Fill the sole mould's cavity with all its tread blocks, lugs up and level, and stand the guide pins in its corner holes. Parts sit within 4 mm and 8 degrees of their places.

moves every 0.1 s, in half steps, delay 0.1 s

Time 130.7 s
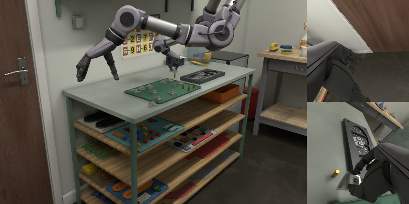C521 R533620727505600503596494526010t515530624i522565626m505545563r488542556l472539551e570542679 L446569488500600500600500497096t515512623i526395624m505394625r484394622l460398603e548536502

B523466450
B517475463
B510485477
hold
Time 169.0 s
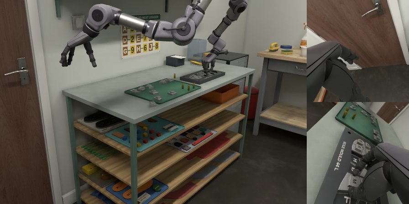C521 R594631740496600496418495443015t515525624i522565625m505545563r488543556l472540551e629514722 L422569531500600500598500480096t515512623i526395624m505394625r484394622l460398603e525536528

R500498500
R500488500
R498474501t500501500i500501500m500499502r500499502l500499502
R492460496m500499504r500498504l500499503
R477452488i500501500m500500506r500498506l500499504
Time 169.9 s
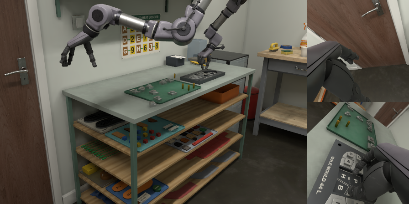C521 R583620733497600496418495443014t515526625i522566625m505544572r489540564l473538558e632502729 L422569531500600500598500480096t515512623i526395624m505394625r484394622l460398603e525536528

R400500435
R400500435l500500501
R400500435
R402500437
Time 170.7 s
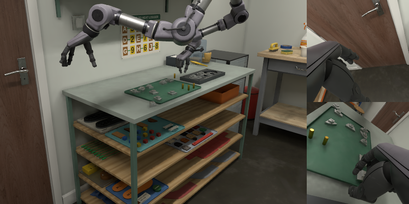C521 R543620707496600496418494443014t515526625i522566626m505543574r489540566l473538559e629528707 L422569531500600500598500480096t515512623i526395624m505394625r484394622l460398603e525536528

R400500435500500500500
R404500437
R402498437
R403500435
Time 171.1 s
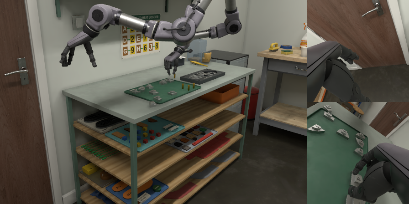C521 R523620694496600495418494443014t515526625i522566626m505543574r489540566l473538559e616543690 L422569531500600500598500480096t515512623i526395624m505394625r484394622l460398603e525536529

R404500437
R406500438
R412500443
R422502448
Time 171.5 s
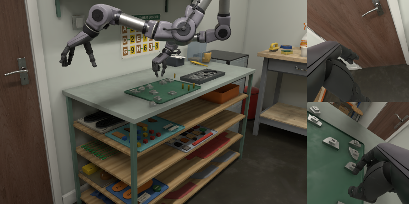C521 R503620681496600495418494443014t515526625i522566626m505543574r489540566l473538559e598551675 L422569531500600500598500480096t515512623i526395624m505394625r484394622l460398603e525536529

R437508456
R449516465
R465522477
R484526490
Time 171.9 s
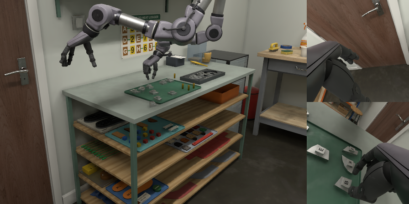C521 R490623672497600495418495442014t515526625i522566626m505543574r489540566l473538559e583552665 L422569531500600500598500480096t515512623i526395624m505394625r484394622l460398603e525536529

R497522497500500500500
hold
R500502500
hold
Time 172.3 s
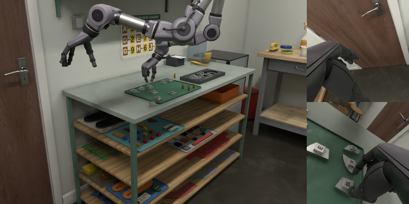C521 R489626672496600495418495442014t515526625i522566626m505543574r489540566l473538559e580551665 L422569531500600500598500480096t515512623i526395624m505394625r484394622l460398603e525536528

hold
R500514503500498500500
R500524503
R500526503
R500522500
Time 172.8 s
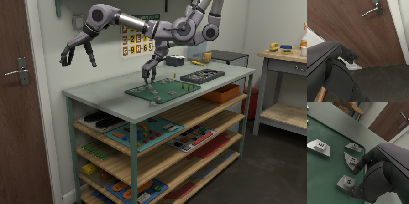C521 R489629672497600495419495442014t515526625i522566626m505543574r489540566l473538559e579551665 L422569531500600500598500480096t515512623i526395624m505394625r484394622l460398603e525536528

R500520500
R498516501
R501510502
hold
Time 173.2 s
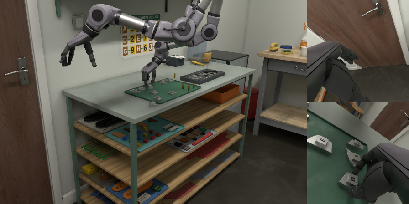C521 R489633672497600495419495442014t515526625i522566626m505543574r489540566l473538559e577551666 L422569531500600500598500480096t515512623i526395624m505394625r484394622l460398603e525536528

hold
Rt501502500i500499500
Rt500506500i499495500
Rt500503500
Rt500500499i499495500
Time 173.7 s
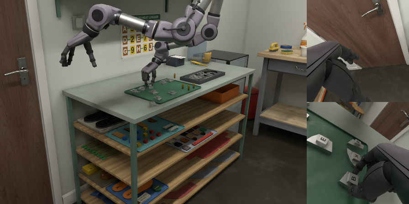C521 R489633672496600495419494442011t515528625i522565626m505543574r489540566l473538559e577551666 L422569531500600500598500480096t515512623i526395624m505394625r484394622l460398603e525536528

R500502500t501504499i500496499
Rt501509498i499492497m500500498r500501498l500500498
Rt501511498i499491497m500500497r500500497
Rt501510498m500500497r500500497l500500497
R500500500i499491497m500500497r500500497
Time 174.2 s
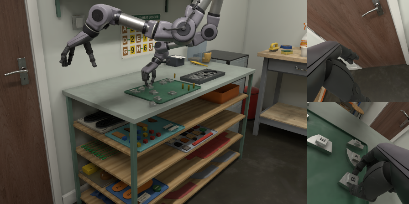C521 R489633672496600495419495442008t515530624i522563626m505544572r489540564l473538558e577551666 L422569531500600500598500480096t515512623i526395624m505394625r484394622l460398603e525536528

R500498500t501508498i499490497m500500497r500500497l500500498
R500496500m500500497r500500497l500500498
R500492500
R500484500m500500497r500501497l500500498
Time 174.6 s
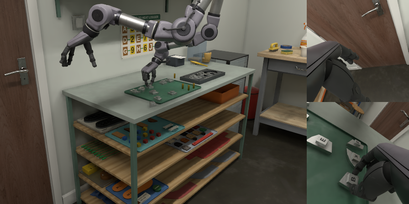C521 R489633672497600496419495442008t515531624i522563626m505544568r489540560l473538555e577551666 L422569531500600500598500480096t515512623i526395624m505394625r484394622l460398603e525536528

R500470500
R500456500m500500497r500501498l500501498
R500450500
R500452500m500501498r500501499l500501498
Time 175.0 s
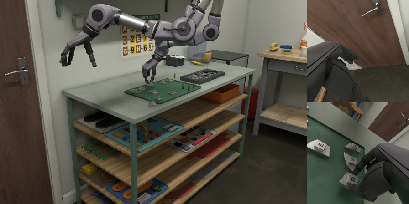C521 R489627672496600496419494442008t515531624i522563626m505544565r488541557l473538553e579551665 L422569531500600500598500480096t515512623i526395624m505394625r484394622l460398603e525536528

R499468498
hold
Rm500501499r500501499l500501499
hold
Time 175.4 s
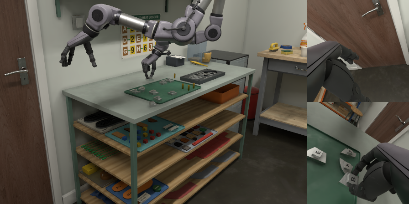C521 R489620672497600496419495442008t515531624i522563626m505545563r488542556l473539551e582551664 L422569531500600500598500480096t515512623i526395624m505394625r484394622l460398603e525536528

R503500503500502500500
R513498510500512500500
R528498518500524500500
R543496526500538500500
R554496533500550500500
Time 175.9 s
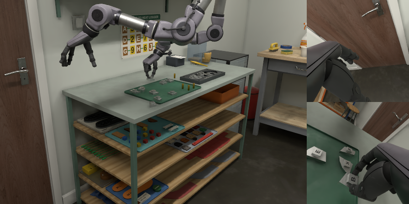C521 R492620674496600496414495449009t515531624i522563626m505545563r488543556l472540551e586552664 L422569531500600500598500480096t515512623i526395624m505394625r484394622l460398603e525536528

R564494538500560500500
R572494541500566500500
R573494543501568502500
R574496544503568500500
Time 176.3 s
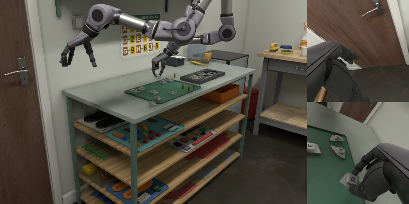C521 R504619681495600497401495487008t515531624i522563626m505545563r488543556l472540551e603551661 L422569531500600500598500480096t515512623i526395624m505394625r484394622l460398603e525536528

R574496544502568499500
R574496544502570499500
R572496544500570500500
R573498543500570500500
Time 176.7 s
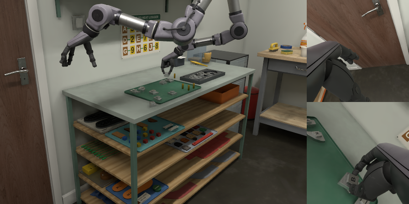C521 R520618691495600500406495535008t514531624i522563626m505545563r488543556l472540551e617547656 L422569531500600500598500480096t515512623i526395624m505394625r484394622l460398603e525536528

R574500547502570499500
R574502547502570499500
R574502547502570499500
R576500546502570499500
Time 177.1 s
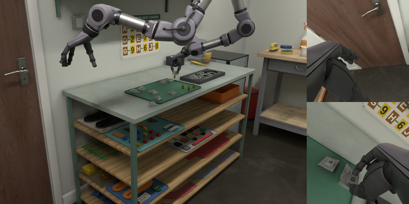C521 R535617700495600501433496574009t514531624i522563626m505545563r488543556l472540551e626544655 L422569531500600500598500480096t515512623i526395624m505394625r484394622l460398603e525536528

R576500546502570499500
R573500546502570499500
R574502547500570497500
R573502546500568497500
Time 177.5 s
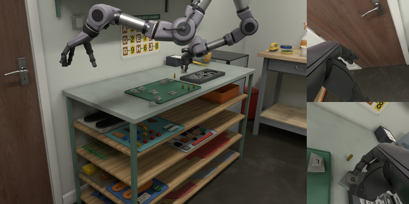C521 R550617709496600503477496597009t514531624i522563626m505545563r488543556l472540551e630542658 L422569531500600500598500480096t515512623i526395624m505394625r484394622l460398603e525536528

R574500547500570497500
R573500546500570497500
R573500546500570497500
R574502547500570497500
